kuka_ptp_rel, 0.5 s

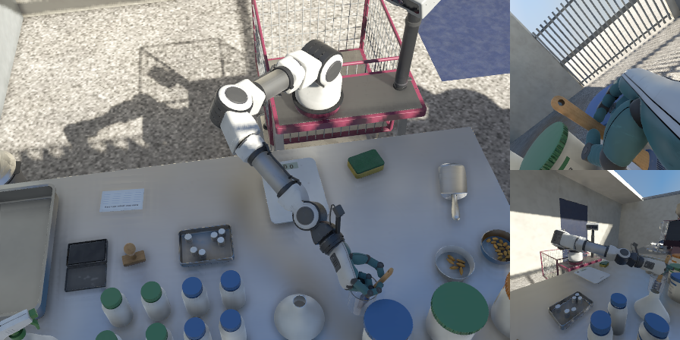R joints 53 72 77 89 54 -2 -46, 1064 -101 1043, 36 89 -28, 93 -38 -1, 4, tips 18 32 107, 19 59 108, 6 45 63, -10 43 56. Camera 1644 -415 2253, -62 4 -78, 12 99 -5

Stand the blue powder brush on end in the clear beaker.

GRIP(11.5)
SET_thumb({thumb_x -0.5, thumb_y -10.5, thumb_z 3.9})
SET_index({index_x -2.2, index_y 11.9, index_z 3.1})
